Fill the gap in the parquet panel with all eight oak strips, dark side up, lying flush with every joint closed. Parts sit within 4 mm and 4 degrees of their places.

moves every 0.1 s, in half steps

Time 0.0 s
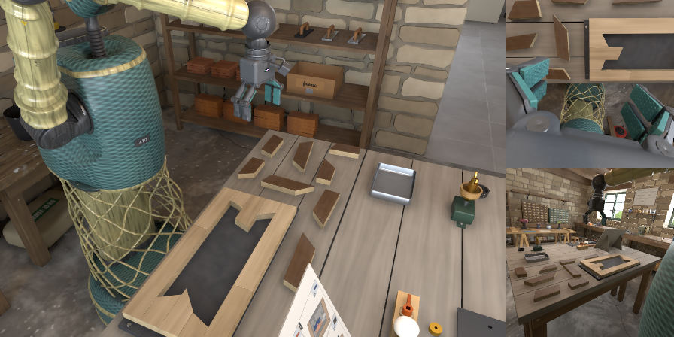C536 R500620476500600500434500425112e386532454

hold
B500500504
B501500516
B502500532
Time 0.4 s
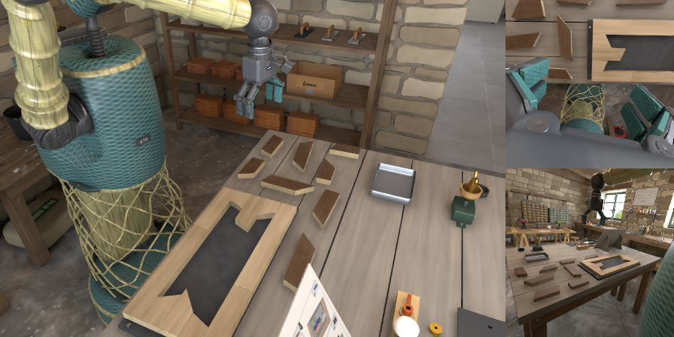C536 R502620480500600500437500423112e388532454

R505502504 B503500546
B503500557
B503500565
R499498502 B504500569
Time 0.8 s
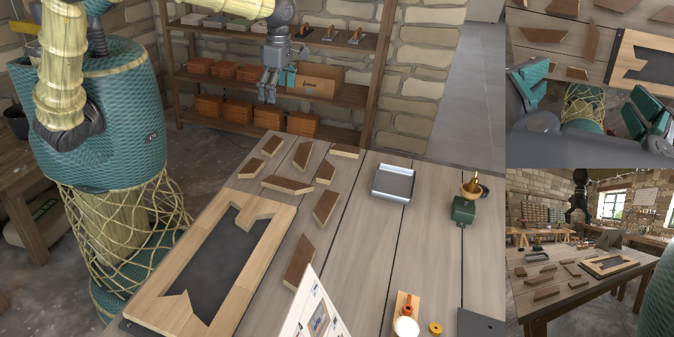C536 R516620506500600500452500412112e406532459

B504500569
B504500565
B503500557
B502500546
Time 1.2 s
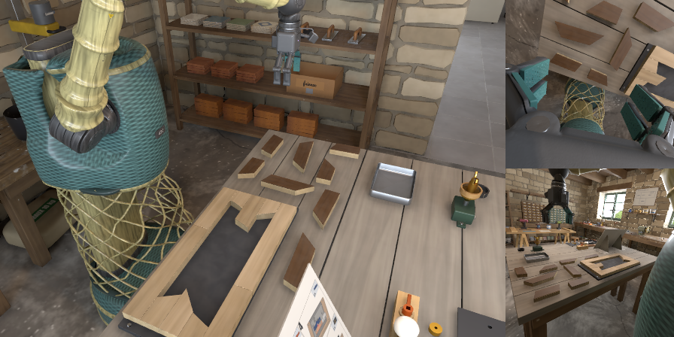C536 R524620535500600500469500405112e426532469

B502500533
R499500497 B502500517
hold
R498500495
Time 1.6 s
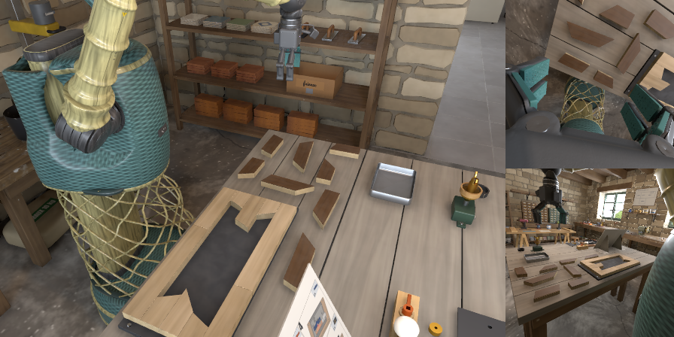C536 R526620541500600500473500404112e432532473

hold
hold
R499502502500500500460
R497512503500494500460
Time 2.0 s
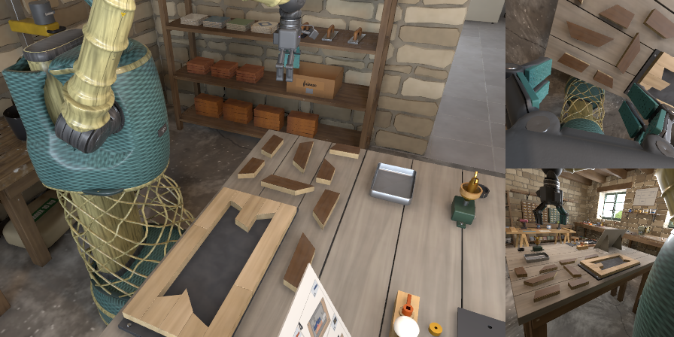C536 R525621541500600500474500404099e431532472

R495528507500488500464
R492556514500474500500
R487580521500460500500e536526485
R481598525500446500500e548536477
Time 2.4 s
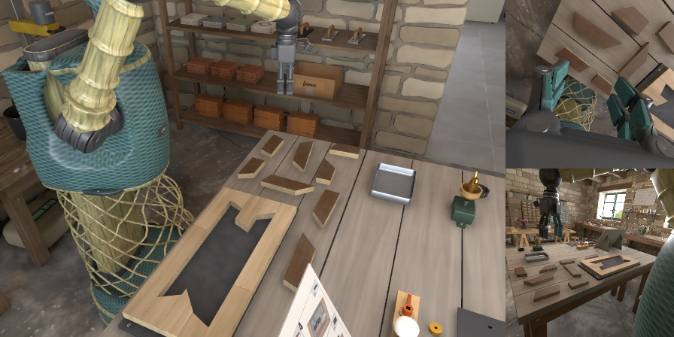C536 R523635544500600500497500400072e436536470

R481604525500434500500e555544477
R481608527500428500500e560550479
R481608527500426500500e562556480
R481606527500426500500e562558484
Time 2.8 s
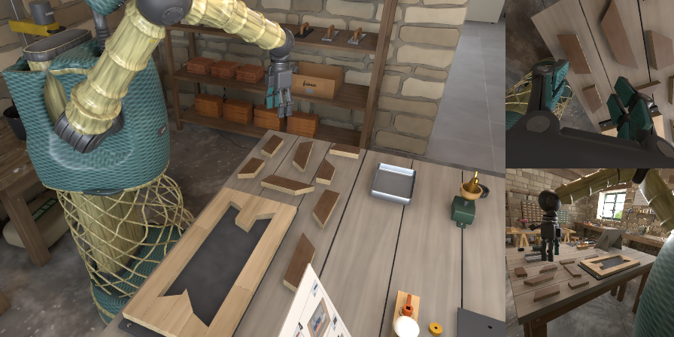C536 R518659550500600499551500414072e450547466

R479608524500428500500e562560491
R481606525500434500500e560560496
R482602523502440501500e558558502
R487584516502456501500e545548505
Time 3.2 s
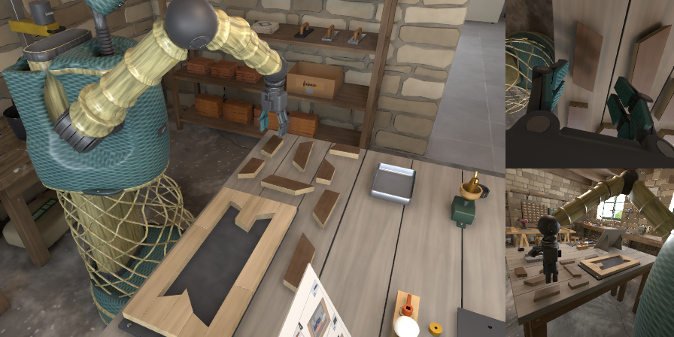C536 R515681555500600500585500447072e463560466

R491564511501470498500e532536507
R495538507501484498500
R499518502
R500506500500500500500
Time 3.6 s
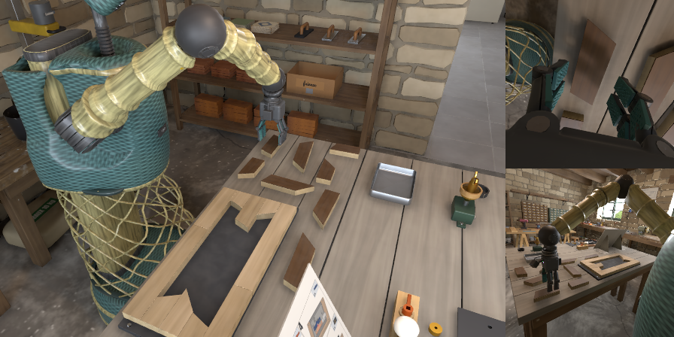C536 R514689556500600500590500456072e468565467

hold
hold
hold
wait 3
R503512510
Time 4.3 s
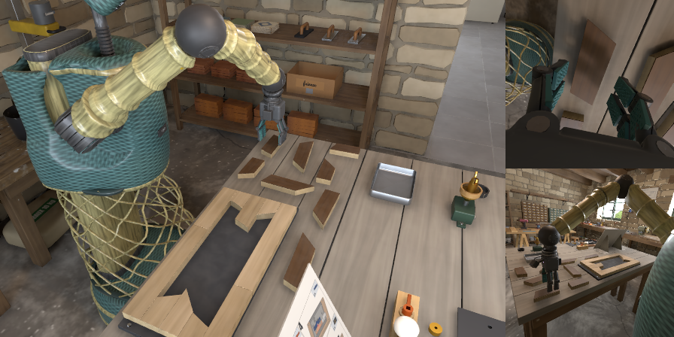C536 R514689556500600500590500456072e468565467

R505524519
R504530517
R501526507
R497516501
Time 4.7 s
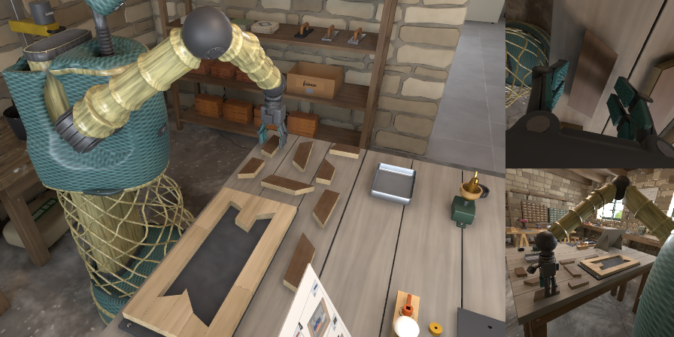C536 R515695559500600500590500456072e471568471

hold
hold
R500498500502500501466
hold
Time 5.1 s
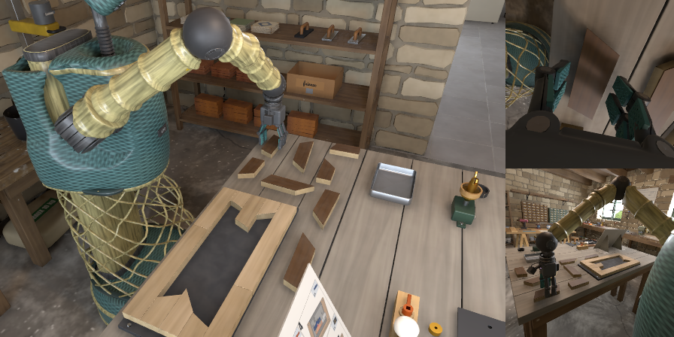C536 R514695559500600501590500456058e471568471

R502500501
hold
hold
R498500499
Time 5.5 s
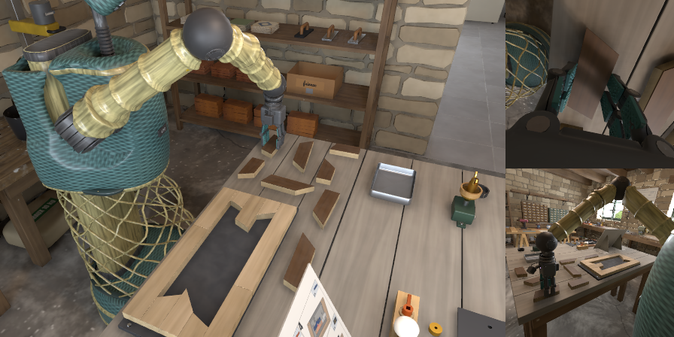C536 R515695559500600501590500456049e471568471

hold
hold
hold
R500486500
R499466497e488488487
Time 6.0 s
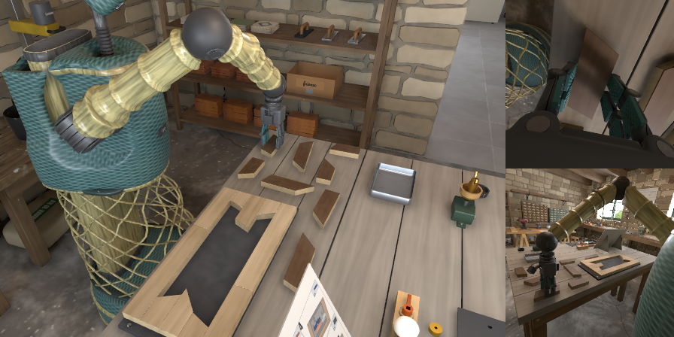C536 R514694559500600501590500456049e471568470

R496438483e473476470
R489424463e458468450
R480438427500498500500e447472424
R472466398e443482406
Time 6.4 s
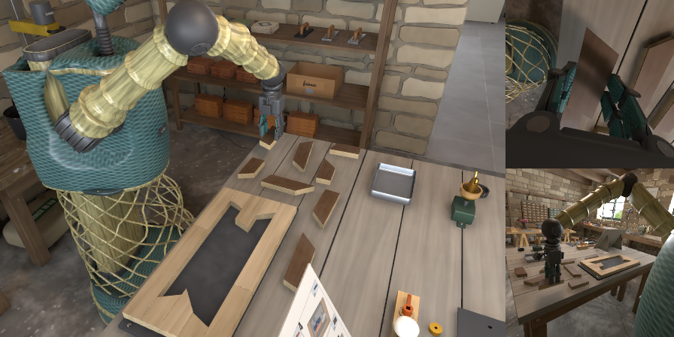C536 R512681550500600501590500457049e462562459

R470486382e440492398
R467498379e437498399
R467500379e434502402
R467500379e429506404
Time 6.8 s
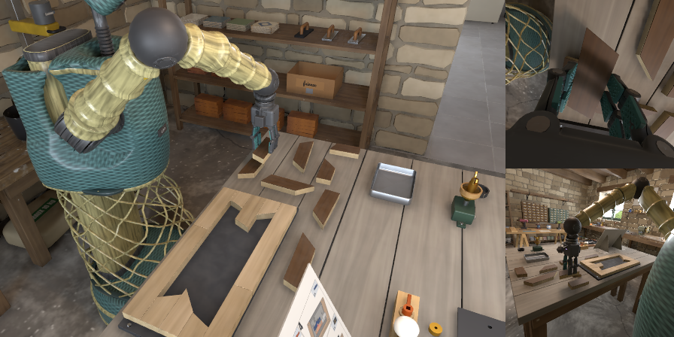C536 R505679524500600501590500457049e448561437

R466500376498498499500e423512404
R466500376e418516404
R468500377e416520410
R467500379e412526414
